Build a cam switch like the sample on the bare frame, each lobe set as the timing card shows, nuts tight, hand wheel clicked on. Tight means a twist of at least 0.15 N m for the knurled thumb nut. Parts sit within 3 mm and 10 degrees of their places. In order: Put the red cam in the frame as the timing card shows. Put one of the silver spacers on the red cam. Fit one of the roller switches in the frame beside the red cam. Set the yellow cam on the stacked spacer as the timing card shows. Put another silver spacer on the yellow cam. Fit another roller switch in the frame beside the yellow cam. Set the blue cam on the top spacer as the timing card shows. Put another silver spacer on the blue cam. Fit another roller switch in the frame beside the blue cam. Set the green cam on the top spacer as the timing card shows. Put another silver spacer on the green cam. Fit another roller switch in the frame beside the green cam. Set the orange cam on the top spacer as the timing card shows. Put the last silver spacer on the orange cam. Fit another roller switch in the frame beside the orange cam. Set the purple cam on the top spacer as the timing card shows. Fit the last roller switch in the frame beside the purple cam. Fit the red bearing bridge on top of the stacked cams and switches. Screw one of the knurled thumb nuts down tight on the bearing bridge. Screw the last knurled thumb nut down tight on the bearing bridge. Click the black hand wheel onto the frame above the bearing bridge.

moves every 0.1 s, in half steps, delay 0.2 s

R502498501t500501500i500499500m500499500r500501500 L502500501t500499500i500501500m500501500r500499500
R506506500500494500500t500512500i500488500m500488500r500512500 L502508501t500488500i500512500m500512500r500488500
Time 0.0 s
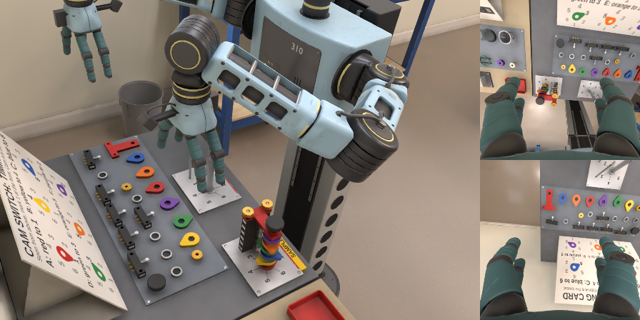C541 R427639486500600500561500420112t519434631i519566631m481566631r481434631e445617553 L490639409500600500439500580112t519566631i519434631m481434631r481566631e558616400

R513518498500486500500e500496506 L501522503500498500500e507498498
R525538494500470500500t500511500i500489500m500489500r500511500e500496513 L501544503500496500500t500489500i500511500m500511500r500489500e516496495
R535556489500456500500t500510499i500490499m500490499r500510499e501494517 L501568503500494500500t500489500i500511500m500511500r500489500e523496493
R550578483500444500500t500511500i500490500m500490500r500510500e501498515 L501594504500492500500t500489500i500511500m500511500r500489500e525504489
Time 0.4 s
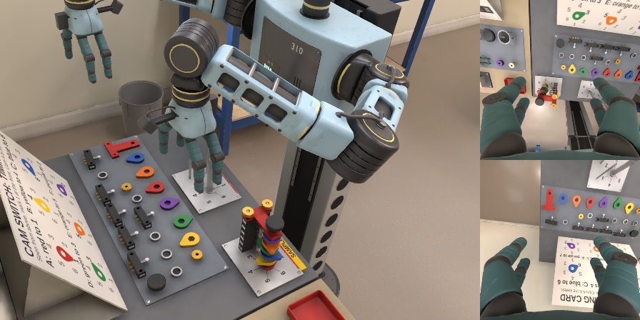C541 R428642486500600500566500425092t519446631i519555632m481555632r481445632e445616554 L490642409500600500439500579093t519554631i519445631m481445631r481555631e560616399

R558596477500438500500t500511500i500489500m500489500r500511500e497514509 L499616502500492500500t500489500i500511500m500511500r500489500e520520490
R565610475500436500500t500512500i500489500m500489500r500511500e495528503 L499630504501490503500t500489500i500511500m500511500r500489500
R569616475498436499500t500512500i500489500m500489500r500511500 L499638504501490503500t500489500i500511500m500511500r500489500
R571618475499434497500t500512500i500489500m500489500r500511500 L498642506501490503500t500489500i500511500m500511500r500489500
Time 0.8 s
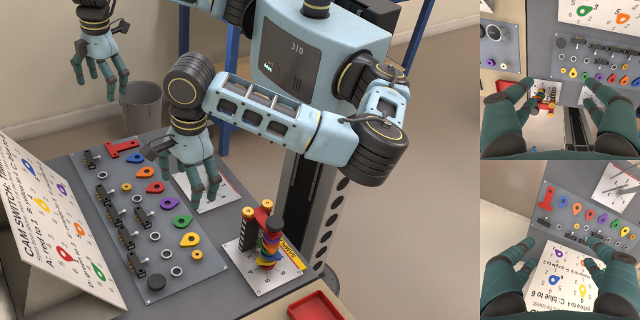C541 R438659482499600501589501455064t519461631i519542631m481542631r481458631e445618556 L489663409501600500434500575065t519539631i519458631m481458631r481542631e563618398

R571620475499434497500t500511500i500489500m500489500r500511500 L498642506500492500500t500488500i500511500m500511500r500489500
R571620475499434497500t500505500i500489500m500489500r500511500 L498640506500492500500t500493500i500512500m500512500r500488500
R571620475498436499500t500505500i500495500m500495500r500505500 L498640506499492502500t500494500i500505500m500505500r500495500
R569620475498436499500i500495500m500495500r500505500 L499630504499492502500i500506500m500506500r500494500
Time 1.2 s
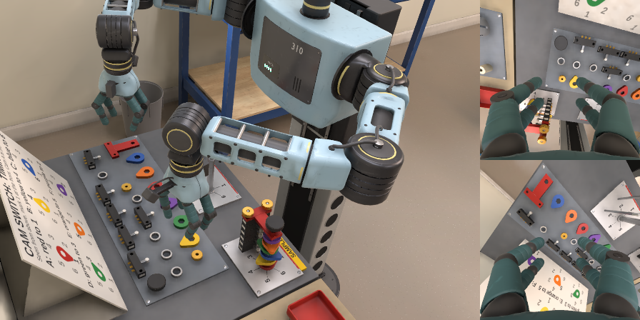C541 R448677478500600501599500487043t519472631i519531632m481531632r481469632e444625554 L488683410501600500431501572043t519528632i519469632m481469632r481531632e563628397

R569618475500436500500t500506498i500493498m500493498r500507498 L501616504499492502500t500496499i500505499m500505499r500495499
R563610476498436499500t500501499i500498499m500498499r500502499 L501590503499492502500t500492498i500511497m500511497r500489497
R555598480498436499500t500499500i500499500m500499500r500501500 L501566503499494502500t500499500i500502500m500502500r500498500
R542578487498444499500 L501540503499496502500i500499500m500499500
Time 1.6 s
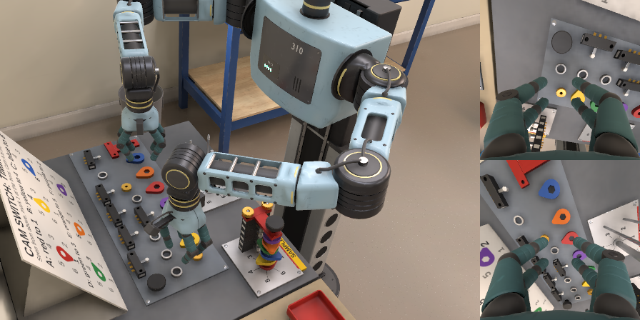C541 R461699473500600501596500528032t519476630i519525630m481525630r481475630e445634548 L488705410501600500427500569027t519521630i519478630m481478630r481522630e562636397

R528558490497456501500 L501520503t500504501
R516536495497470501500 Lt500502500
R509518499 Lr500501500
R504506501500494500500
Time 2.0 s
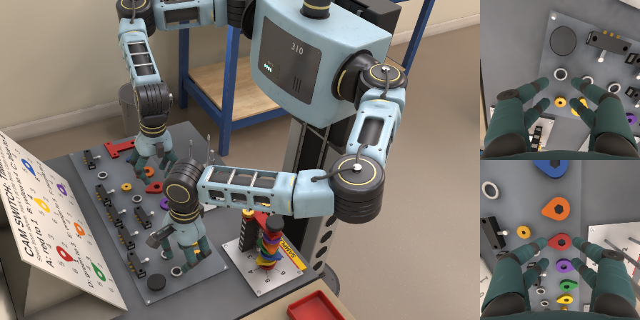C541 R465708471500600500586500551035t519474631i519526631m481526631r481474631e446639544 L488709410500600500427500568033t519524631i519476631m481476631r481524631e562638398

hold
hold
hold
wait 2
R501498503 L501498503
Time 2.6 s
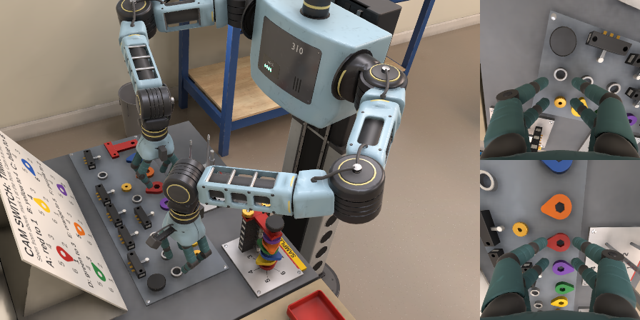C541 R465708471500600500585500552035t519474631i519526631m481526631r481474631e446639544 L488709410500600500427500568033t519525631i519475631m481475631r481524631e562638398

hold
hold
R501498503
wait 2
R501506503 L503504503
R501514503 L503512503
R501522503 L503520503
R502526501 L501526504
R504528501 L501530504
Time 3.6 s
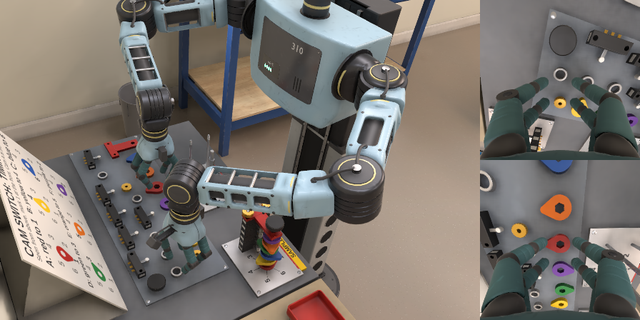C541 R465711471500600500586500552035t519474631i519526631m481526631r481474631e446640544 L488711411500600500426500568033t519525631i519475631m481475631r481524631e562639398

R503530503 L501530503
R501528503 L501528503
R501524503 L502524501
hold
